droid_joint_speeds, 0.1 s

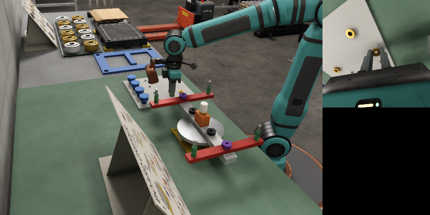R joints 29 -9 121 0 68 -15, 479 -229 35, 0 0 -100, 24 97 0, 20. Base. Camera 942 716 632, -34 -77 -54, -92 38 4

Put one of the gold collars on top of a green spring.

[-0.18, -0.10, -0.29, 0.00, 0.39, 0.18, 0.87, 0.000, 0.000, 0.00]
